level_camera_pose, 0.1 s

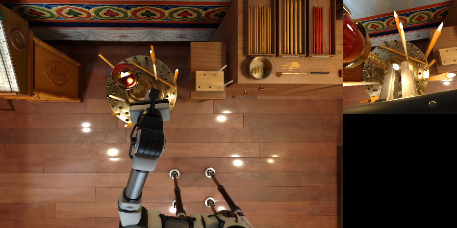R -55 660 72, -5 78 62, 100 0 8, 7. Base. Camera 1173, 2 100 1, 100 -2 0
R486665268495578562600500508007 B500500500

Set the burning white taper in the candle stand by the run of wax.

R488671269498577564600501503001
